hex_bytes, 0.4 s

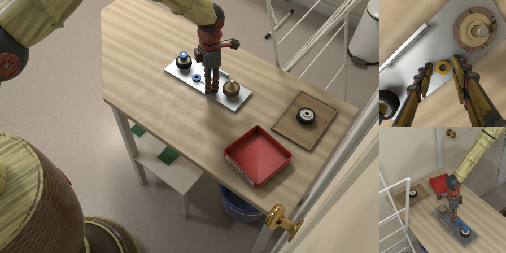R 39 893 779, 1 100 0, 22 0 -97, 38. Camera 926, -3 83 56, 100 3 0

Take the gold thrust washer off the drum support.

81480854D800813800B63
